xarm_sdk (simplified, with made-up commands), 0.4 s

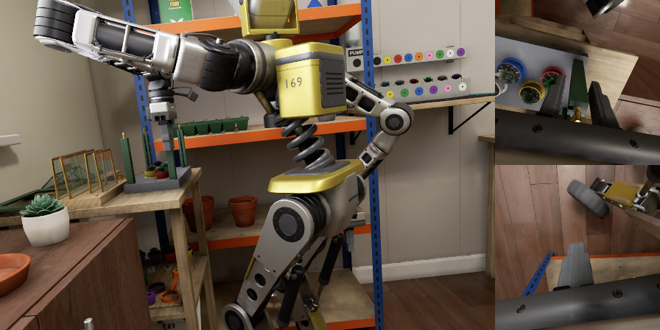R -24 -270 528, -9 11 -99, 64 77 3, 0. L 298 179 953, 0 0 -100, -64 77 0, 32. Base. Camera -469 763 1033, 63 -76 -17, -77 -62 -10
right.set_servo_cartesian([-23.8, -270.2, 528.2, 178.1, -7.9, 140.7])
right.set_gripper_position(0)
left.set_servo_cartesian([297.7, 179.2, 952.9, 179.9, 0.1, -140.1])
left.set_gripper_position(246)
base.move(0.0, 0.0, 0.0)

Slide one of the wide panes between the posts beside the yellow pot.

right.set_servo_cartesian([-23.9, -270.2, 528.2, 178.1, -7.9, 140.7])
right.set_gripper_position(2)
left.set_servo_cartesian([300.5, 181.2, 1013.9, 179.9, 0.1, -140.6])
